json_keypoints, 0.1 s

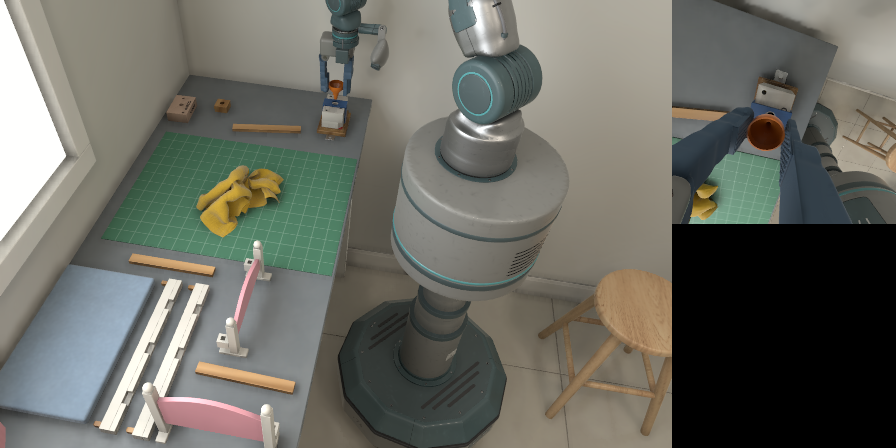R 478 -6 118, -4 -2 -100, -74 -67 4, 38. Base. Camera -478 821 958, 51 -45 -73, -62 -78 5
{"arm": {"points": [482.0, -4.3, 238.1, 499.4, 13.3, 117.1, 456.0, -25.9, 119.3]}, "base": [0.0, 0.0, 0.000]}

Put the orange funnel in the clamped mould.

{"arm": {"points": [482.0, -3.6, 231.8, 498.2, 12.5, 110.8, 456.9, -24.7, 113.1]}, "base": [-0.1, 0.0, 0.000]}
